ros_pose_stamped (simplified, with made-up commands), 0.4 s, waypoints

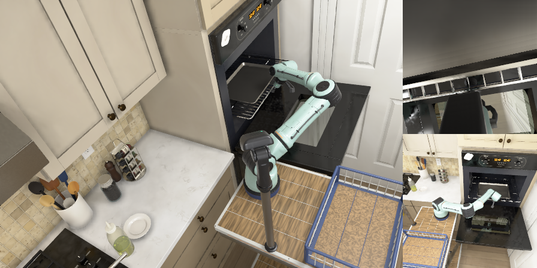R 448 -650 1082, 50 0 -87, 0 -100 0, 40. Camera -208 779 2213, 51 -56 -66, -83 -52 -20
pose: {position: {x: 0.4480, y: -0.6504, z: 1.0818}, orientation: {x: -0.966, y: 0.001, z: -0.259, w: 0.002}}
gripper: {position: 0.0400}

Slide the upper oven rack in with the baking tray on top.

pose: {position: {x: 0.5419, y: -0.6499, z: 1.0820}, orientation: {x: -0.967, y: 0.001, z: -0.256, w: -0.001}}
